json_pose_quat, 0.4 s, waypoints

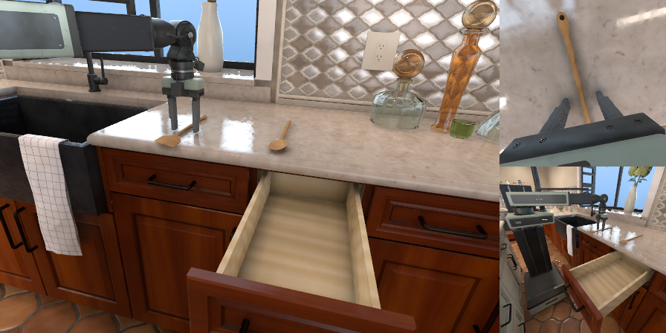R 382 577 931, 0 0 -100, 100 0 0, 59. Camera 771 -211 1201, -20 88 -42, 97 24 4
{"arm": {"position": [0.382, 0.577, 0.931], "rotation": [0.002, -0.709, -0.706, 0.001], "gripper": 0.059}}

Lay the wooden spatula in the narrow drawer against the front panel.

{"arm": {"gripper": 0.019}}
